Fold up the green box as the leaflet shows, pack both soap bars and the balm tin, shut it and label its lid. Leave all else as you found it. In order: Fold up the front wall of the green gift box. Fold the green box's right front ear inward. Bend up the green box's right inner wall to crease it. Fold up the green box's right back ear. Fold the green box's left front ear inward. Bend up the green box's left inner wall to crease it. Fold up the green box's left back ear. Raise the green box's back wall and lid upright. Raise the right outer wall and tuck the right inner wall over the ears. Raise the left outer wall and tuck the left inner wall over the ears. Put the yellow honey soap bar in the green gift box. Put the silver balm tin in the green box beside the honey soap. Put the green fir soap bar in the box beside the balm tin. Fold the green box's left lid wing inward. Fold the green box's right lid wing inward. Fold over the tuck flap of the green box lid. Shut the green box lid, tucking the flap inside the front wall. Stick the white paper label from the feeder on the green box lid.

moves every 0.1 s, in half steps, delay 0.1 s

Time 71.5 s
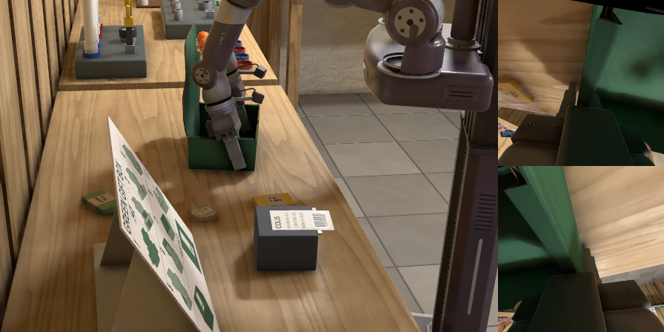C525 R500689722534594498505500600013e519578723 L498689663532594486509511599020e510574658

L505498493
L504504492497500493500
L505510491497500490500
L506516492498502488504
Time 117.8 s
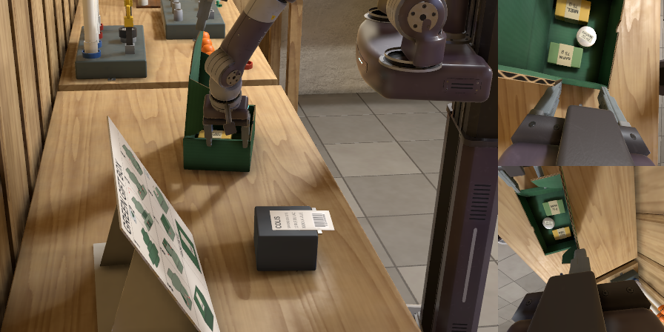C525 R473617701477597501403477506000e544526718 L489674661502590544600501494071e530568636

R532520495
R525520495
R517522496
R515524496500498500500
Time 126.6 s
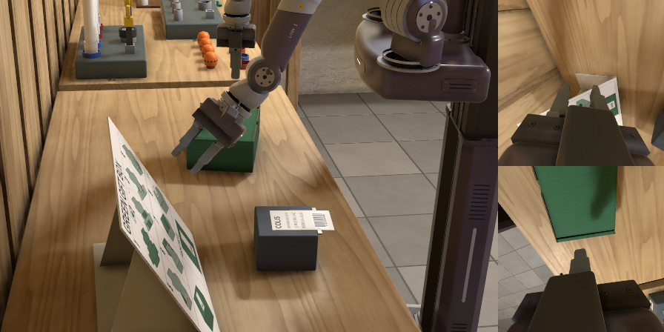C525 R492654723500600500400500506000e531538726 L471659596429569487569565469040e544559618

L586514523545508536500
L581506545552508532500
L558500543542506523500
L526498523520504512500
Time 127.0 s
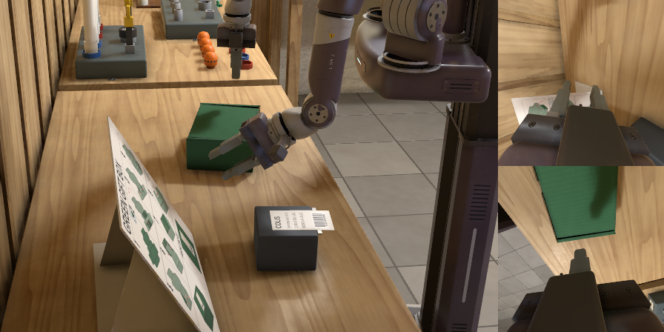C525 R492654723500600500400500506000e531538726 L487661602416553509552585490040e549563609

L506498508505502503500
hold
hold
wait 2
R504496505
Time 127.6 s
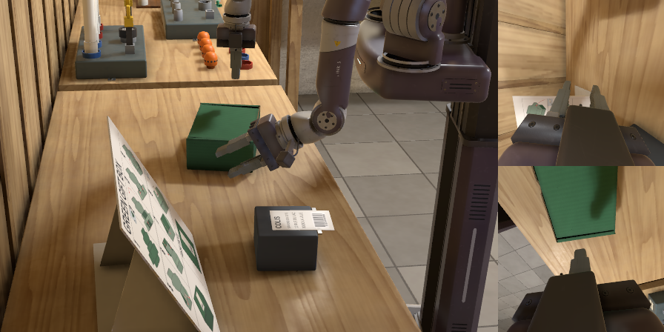C525 R492654723500600500400500506000e531539726 L488661603414550513549587493040e550564606

hold
R504498502
hold
hold
hold
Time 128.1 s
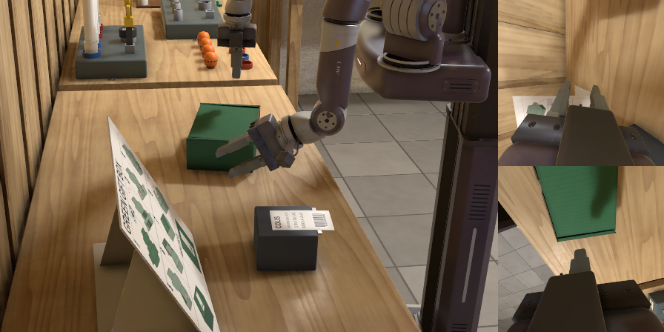C525 R493654723500600500400500506000e531538727 L488661603414550513549587493040e550564606

B496501502
B486505508
B472510516
B459514524
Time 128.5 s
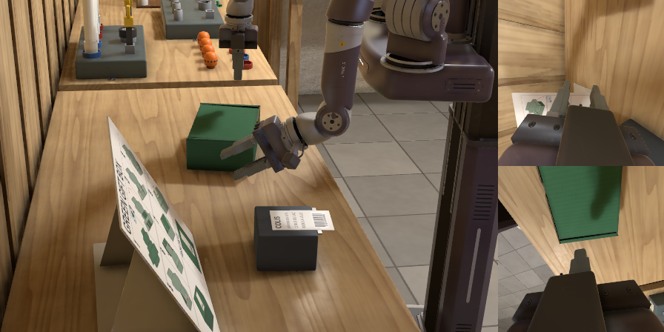C525 R495654720500600500400500504000e533538725 L492661600414550511550586494040e553564605

B451516529
L507498497 B446518531
B446518531
R495502504 B450516529
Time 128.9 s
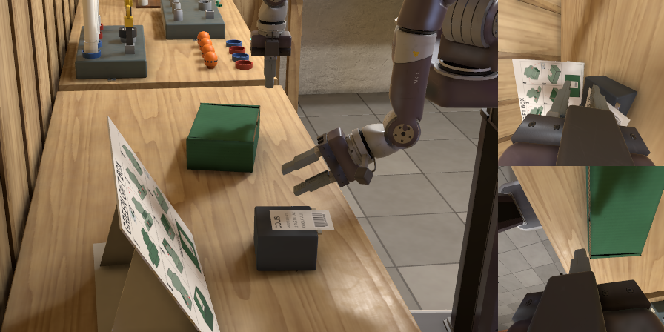C525 R516653702499600500400499496000e551538711 L524661582413550504550587499040e581564593

B457514525
L497498505 B468511519
B481506511
hold
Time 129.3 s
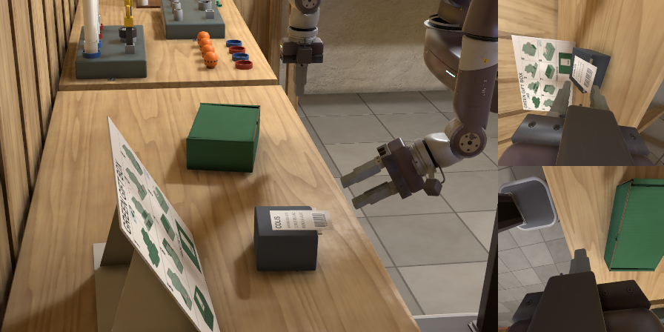C525 R532653689499600500401499488000e568538700 L549660570413549498549587502040e608564584

hold
hold
hold
hold
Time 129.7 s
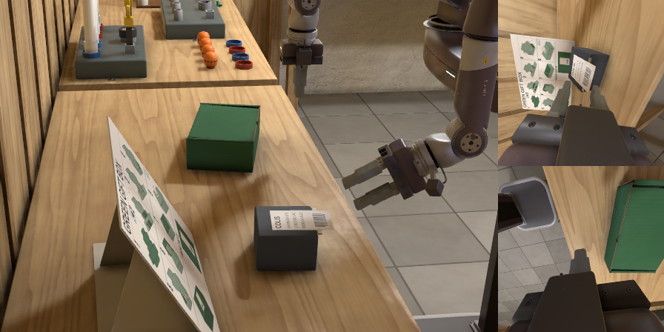C525 R530654690500600500401500489000e568538700 L547661571414550498550587502040e608565584

hold
hold
hold
L490522500500498500500
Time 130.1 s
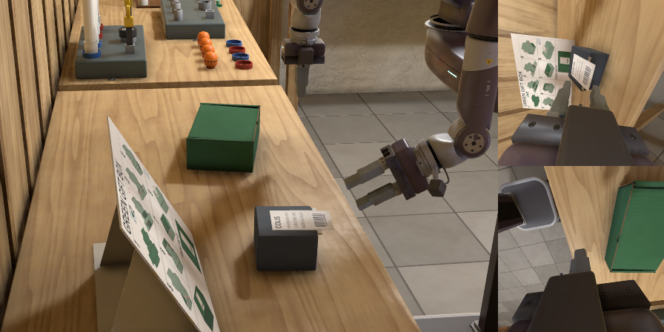C525 R531654689500600500401500488000e568538700 L548661570413550498550587502040e608565584

L480542498499498498496e469540484
Re498500501 L473544499499498498500e463542486
L469538500
L469528500
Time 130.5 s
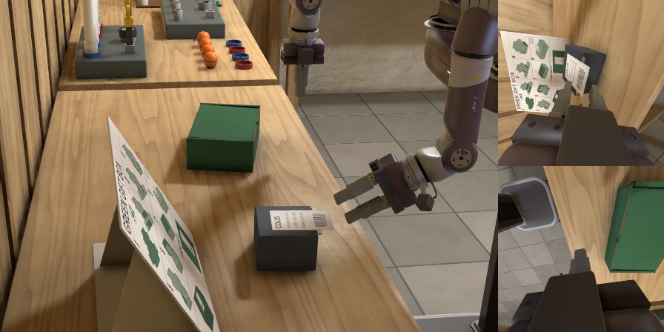C525 R531654689500600500401500488000e568538700 L543669570414550496550586502036e603571582

L469516500
L474506500
L486502501500500500486
L493494501
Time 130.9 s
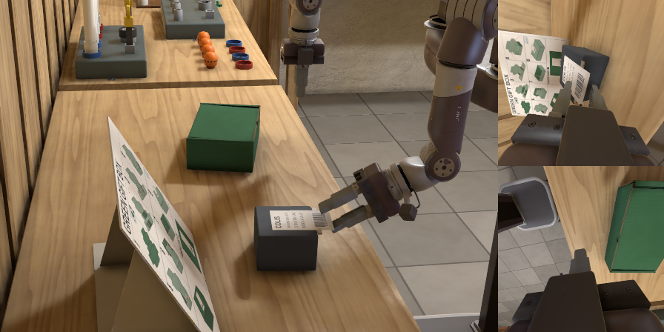C525 R531654689500600500401500489000e568538700 L536673569414550496550586502022e598576583

L498488501498500501487
L498486501
L498488501500500500492
hold
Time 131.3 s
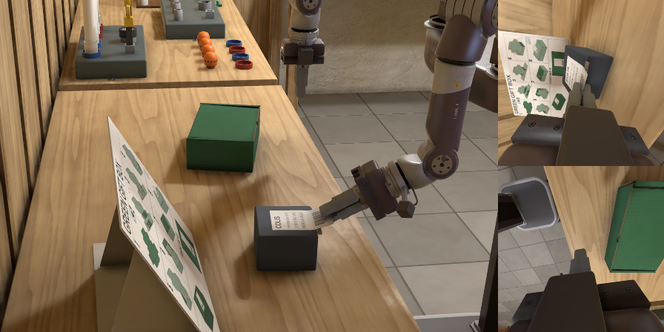C525 R531654689500600500401500489000e568538700 L535671569414550496550587502000e598575583

hold
hold
L503496503
L504486502
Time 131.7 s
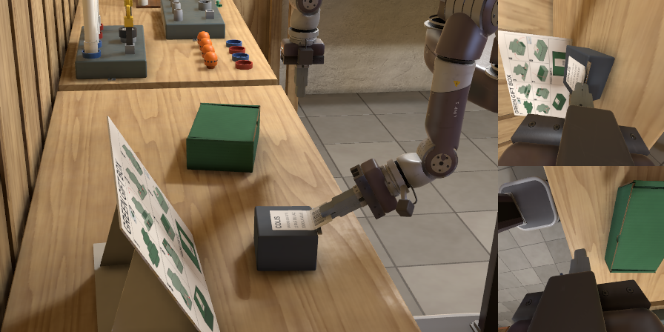C525 R531654689500600500401500489000e568538700 L535671569414550496550587502000e598574583

L507472502
L513452503
L514432501
L520424502
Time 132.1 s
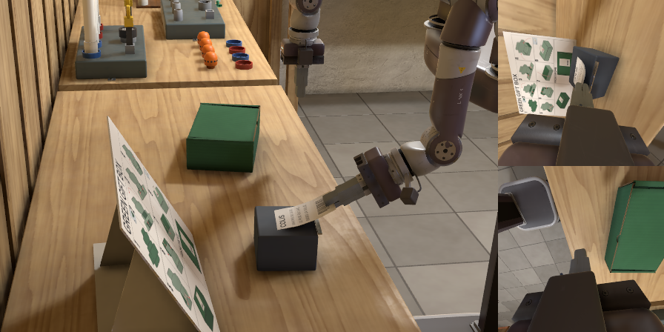C525 R531654689500600500401500488000e568538700 L537663569414550496550586502000e600569584

L523428512
L511454558500498500500
L495482605
L481494626501498502500
